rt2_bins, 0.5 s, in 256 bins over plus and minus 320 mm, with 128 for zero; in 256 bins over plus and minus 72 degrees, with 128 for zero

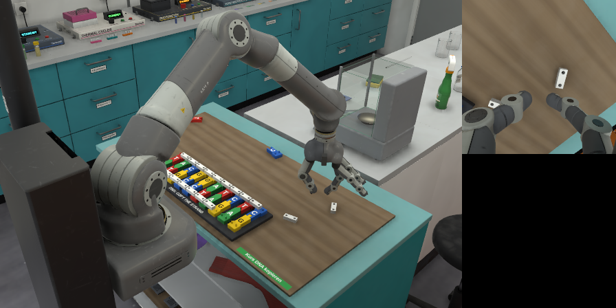R 696 27 98, 2 -3 -100, 66 -75 3, 20, tips 0 -22 176, 30 124 157, 0 21 179, -30 125 157. Base. Camera -263 -697 945, 54 65 -53, 77 -64 0

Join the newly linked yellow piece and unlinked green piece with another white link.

0 142 117 116 128 129 117 222 128 128 128 128 128 128 128 128 128 128 128 128 128 128 128
